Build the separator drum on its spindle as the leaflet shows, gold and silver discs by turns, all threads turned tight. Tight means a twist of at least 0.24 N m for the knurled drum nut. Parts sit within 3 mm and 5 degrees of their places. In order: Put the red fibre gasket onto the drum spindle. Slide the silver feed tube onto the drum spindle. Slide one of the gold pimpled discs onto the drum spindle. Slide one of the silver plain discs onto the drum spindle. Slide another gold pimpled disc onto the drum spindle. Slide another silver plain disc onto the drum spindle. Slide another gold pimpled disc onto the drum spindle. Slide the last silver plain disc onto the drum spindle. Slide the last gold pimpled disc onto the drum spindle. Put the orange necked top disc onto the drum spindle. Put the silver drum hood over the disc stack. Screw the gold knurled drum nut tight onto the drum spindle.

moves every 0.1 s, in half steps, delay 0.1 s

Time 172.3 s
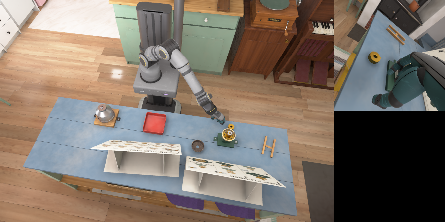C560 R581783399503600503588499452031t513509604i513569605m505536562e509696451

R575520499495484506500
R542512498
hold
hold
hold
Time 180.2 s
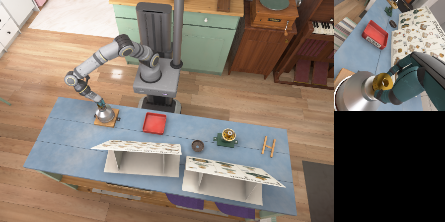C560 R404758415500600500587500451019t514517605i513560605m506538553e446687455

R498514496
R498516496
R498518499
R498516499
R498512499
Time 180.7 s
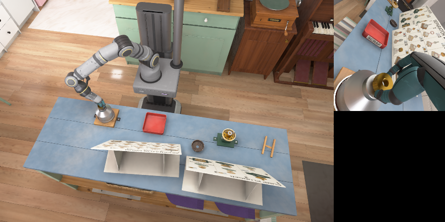C560 R404760415500600500587500451019t514517605i513560605m506538553e446688454

R500508497
hold
hold
R500506497500528500500
R500506497500558500500
R500504497500594500500
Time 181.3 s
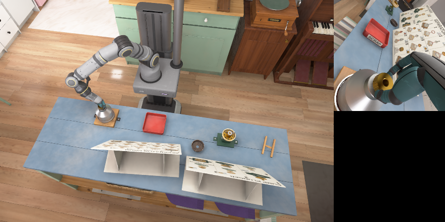C560 R404761415500600500585500447019t514517605i513560605m506538553e447687455

R500504497500620500500
R500504497500636500500
R500504497498640499500
R500504497498630499500
R500504497498610499500t500511498i500491498
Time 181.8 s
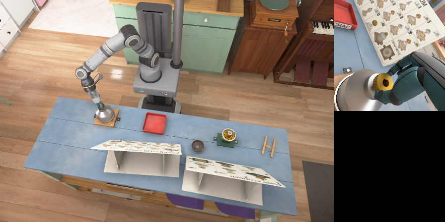C560 R404761415500600500533500406020t513516604i514559605m506538553e456679464

R501504498498576499500t500504500i500497500
R500502500t501500500i500501500
R499502502500520500500t502499500i501502500
R494502501t502499500
R476502504i500501500
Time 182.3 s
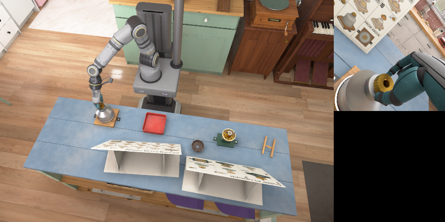C560 R404761415500600500484500401023t512514605i514561605m506538553e463675474

R456502503500500500500
R453502482500492500500
R467502461500484500500t500501500m500499503
R505502465500476500500i500501500m500499506
R542504483500474500500m500498506
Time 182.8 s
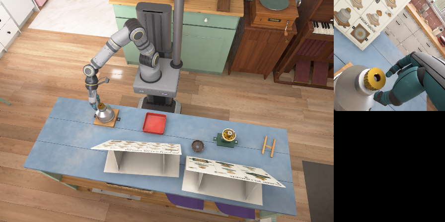C560 R398761413500600500488500401023t513515605i513562605m506538554e459677468

R567502490500472500500i499501500m500500505
R579502492500472500500m500500503
R562504525500472500500t508504500
R534504560500472500500t510511500
R489504558500472500500t507513500
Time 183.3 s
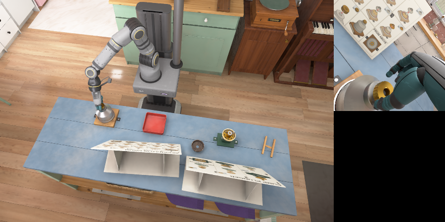C560 R409761413500600500505500400027t512510605i513563605m506537561e462675473

R455502530500472500500t501504500m500500501
R432502504501472498500t498500500e456524439
R421504493500472500500t498498500
R443504462500472500500i499494499
R482504429500472500500i500489499
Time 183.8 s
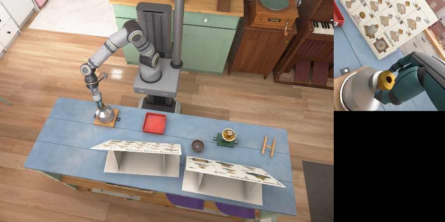C560 R401761418500600500523500403025t513516604i512571606m506537561e455679464

R523504439500472500500i500490499
R550504473500472500500i500498500m500500501
R566504507500472500500i500501500
R573502521500472500500i500503501
R545502546500472500500
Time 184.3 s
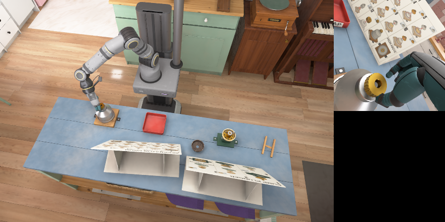C560 R405761413500600499540500408028t506509604i513562605m506537562e456680462

R503504567500472500500t509510500i500501500
R464504548500472500500t506512500
R446504510501472498500t501504500
R435504476501472498500t499500500
R432504460502474501500t498498500
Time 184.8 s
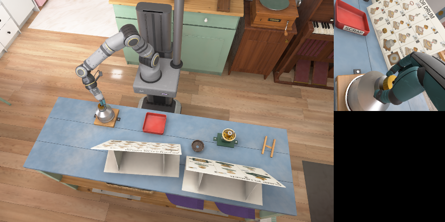C560 R405761420500600499557499418022t514517604i514567605m506537562e452682460

R465504441500474500500i499493500
R514504429500474500500i499489500
R546502455500472500500i500490499
R554502497500474500500i500498500
R556502532500480500500i501501500
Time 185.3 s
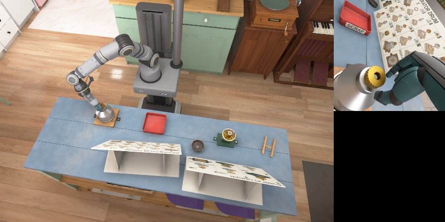C560 R403761410500600500570500429021t512515604i512560605m506537562e448686455

R558502546i500503500
R524502560t507505500
R480504563t510511500
R451504532t506513500
R445504492t501504500e472522477
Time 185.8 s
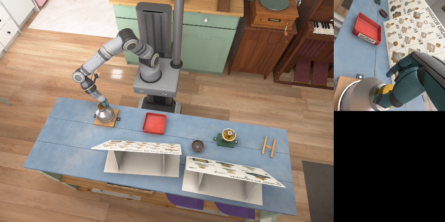C560 R409761419500600499575500434024t513513604i513563605m506537562e451682459

R443502462t498500500
R443502449t498498500
R475504436t499498500i499493500
R518504433i499489500
R549504462i500490499
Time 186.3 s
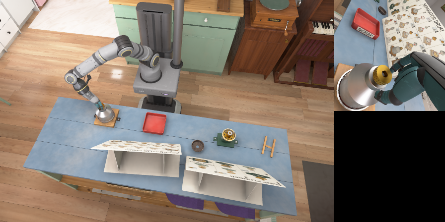C560 R399761414501600500575499434023t513516604i512566605m506537562e445689453

R554502503i500498500
R555502534i501501500
R555502547i500502500
R524502560t508505500
R480504563t510511500
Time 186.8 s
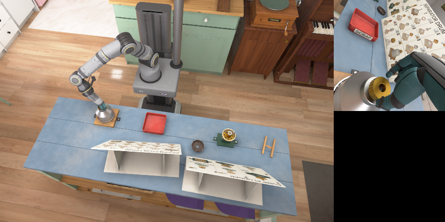C560 R408761415500600500575500434032t507505604i513562605m506537562e452683458

R451504532t507513500
R445504492t501504500
R443502462t498500500
R442502451t497498500
R473504437i499493500
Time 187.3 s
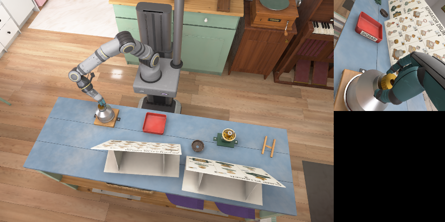C560 R403761419501600500575499434023t514517604i514569605m506537562e448685457

R518504433i499489500
R549504462t500499500i500490499
R554502503i500498500
R555502534i500501500
R555502547
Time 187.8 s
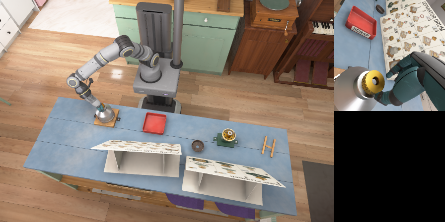C560 R405762411500600500575500434023t508513604i512561605m506537562e449685455

R524502560t508505501i500502500e527472537
R479502565t510511501e499492520
R451504532t507513500e480510496
R445504492t501504500e471522482
R443504462t498500500e466530472
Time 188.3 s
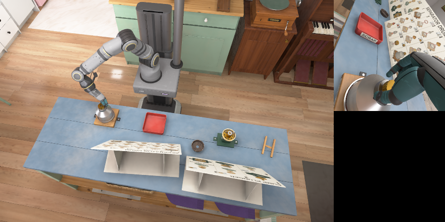C560 R405762421500600499575499434021t515517605i512564605m506537562e449684457

R442502448i500497500
R475504436i499492500
R520504431t499499500i499488500
R550502463i500490499
R553502504i500499500
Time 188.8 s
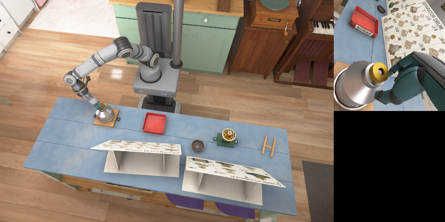C560 R400762412501600500575499434021t513516605i513563606m506537562e445689453

R555502534i500502500
R560504540t503501500
R556504530t508504500
Rt511511500
R522502502t508515499
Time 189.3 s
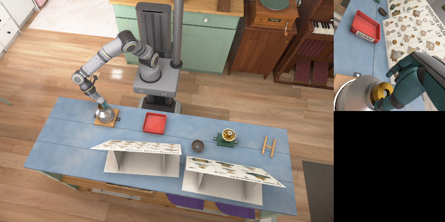C560 R410762416500600500575500434033t509504605i513563606m506537562e452683458

Rt504511499
Rt500503500
Rt497498501
R493502502
R465502528
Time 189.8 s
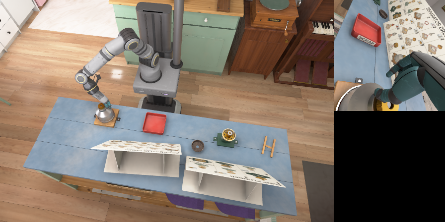C560 R413762416500600500575499434020t514517605i512563606m506537562e453681459

R435502548t499499500
R431504529
R439504489
R443504459
R442504448
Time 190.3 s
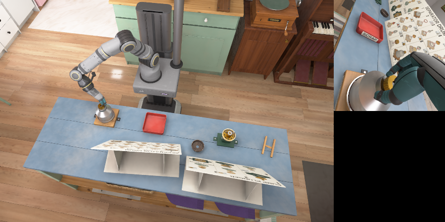C560 R404762420501600500575499434023t513516605i514567606m506537562e448685456

R473504435i499493499e489522473
R521504432i499488499
R551502462i500490499
R554502503i500498500
R555502534i500501501
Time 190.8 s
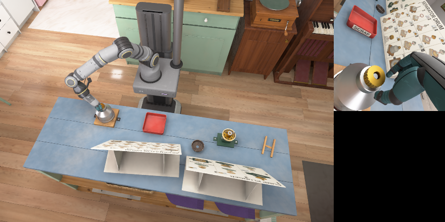C560 R403762410500600500575500434021t512515605i512561605m506537562e448687453

R555502547i500502501
R524502560t508505500
R480504563t510511500
R451504532t507512499
R445504492t501503500
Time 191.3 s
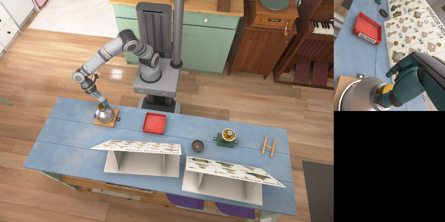C560 R407762420500600499575500434022t514515604i512563606m506537562e450683458

R443504462
R442502448t498498500
R473504435i499493499
R518504433t499499500i499489498
R550502463i500491498
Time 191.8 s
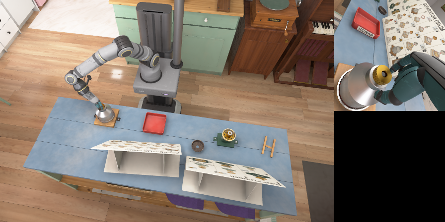C560 R399762414501600500575499434023t513516604i513565606m506537562e445689453

R556502504i500499500
R555502534
R555504547i500502501
R522504559t508505500e525472536
R480504563t510511500e498492519
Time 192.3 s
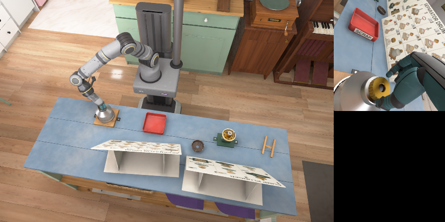C560 R407762414500600499575500434031t505506604i513563605m506537562e450684457

R451502532t506513500e480510496
R445502492t501504500
R443502462t498500500
R443504449t498498500
R473504437i499493499
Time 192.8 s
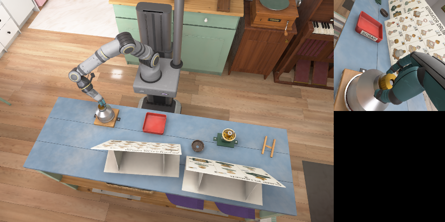C560 R402762418501600500575499434024t514517604i514571606m506537562e446687454

R520504434i499489499
R549502462i500491499
R554502503i500498500
R555502534i500501500
R555504547
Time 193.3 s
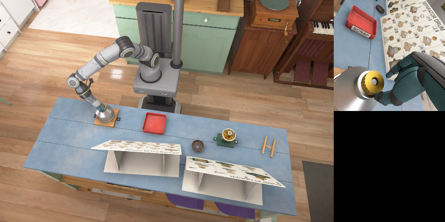C560 R405762411500600500575500434023t508513604i512561605m506537562e449686454

R522504562t508505500
R479504565t510511500
R451504532t507512500
R445504492t501503500
R445504460t499500500
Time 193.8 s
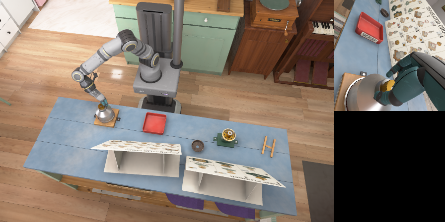C560 R405762421501600499575499434020t515517604i513563605m506537562e449684457

R442502448t498498500
R473504435i499493500e489522473
R518504433i499489500e518500484
R550502463i500491500e539478506
R553502504i500498500
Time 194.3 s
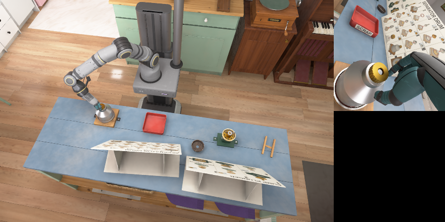C560 R400762412501600500575499434022t513516604i512564605m506537562e445689452

R555502534i500501500
R557502544i500502500
R534502540t507505501
R501502531t510512501
R471504507t508515500
